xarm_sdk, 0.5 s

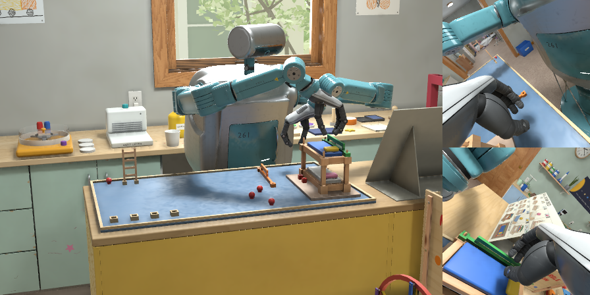R 598 45 189, 1 6 -100, 33 94 6, 17, tips 15 31 124, 24 63 125, 6 63 125. L 387 47 110, -15 4 -99, 24 97 0, 22, tips 15 -28 124, 23 -65 125, 6 -65 125. Base. Camera 2159 -974 591, -89 38 -24, 39 92 -1
right.set_servo_cartesian([597.7, 45.0, 189.4, 176.6, -0.8, 160.9])
right.set_gripper_position(155)
right.move_thumb(14.7, 30.5, 124.2)
right.move_index(23.6, 63.1, 125.2)
right.move_middle(6.2, 62.8, 125.0)
left.set_servo_cartesian([386.7, 46.6, 109.9, 179.7, -9.0, 166.0])
left.set_gripper_position(196)
left.move_thumb(15.3, -28.3, 124.4)
left.move_index(23.5, -65.4, 125.2)
left.move_middle(6.5, -65.3, 125.0)
base.move(0.0, 0.0, 0.0)

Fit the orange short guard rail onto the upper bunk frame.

right.set_servo_cartesian([631.7, -72.2, 153.6, 178.4, -0.4, 152.2])
right.set_gripper_position(236)
right.move_thumb(14.6, 26.2, 124.3)
right.move_index(23.8, 68.1, 125.7)
right.move_middle(6.2, 68.0, 125.0)
left.set_servo_cartesian([417.7, -63.7, 77.1, 179.8, -14.3, 166.4])
left.set_gripper_position(198)
left.move_thumb(15.4, -28.1, 124.4)
left.move_index(23.5, -64.8, 125.7)
left.move_middle(6.5, -65.5, 124.9)
base.move(-0.1, -0.1, 0.0)
